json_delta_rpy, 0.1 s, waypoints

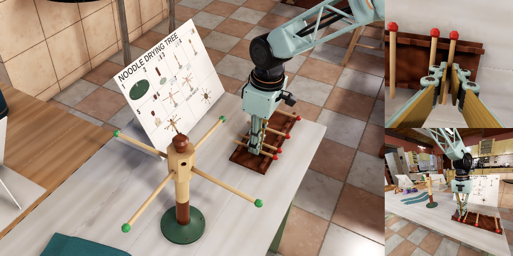R 901 -396 43, 0 0 -100, 0 100 0, 8. Camera 653 400 856, 38 -63 -67, -86 -51 0

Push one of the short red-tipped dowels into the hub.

{"arm": {"position": {"x": 0.6, "y": 1.3, "z": 6.0}, "rotation": {"roll": 0.0, "pitch": -0.1, "yaw": 0.5}, "grip": 0.00}}
